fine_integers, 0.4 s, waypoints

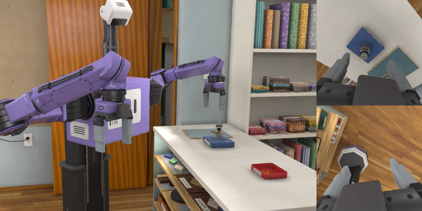R 415 -355 232, 0 0 -100, 0 -100 0, 94. L 256 520 203, 1 1 -100, -98 18 0, 88. Base. Camera 1087 -1041 506, -59 79 -17, 80 61 1
41453,-35511,23170,-31407,8,14,9400,25618,51960,20350,-20011,24112,21,8781,0,0,0

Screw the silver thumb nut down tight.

41469,-35539,23167,-31398,8,11,9400,23945,49051,24660,-26886,16237,-48,9400,0,0,0
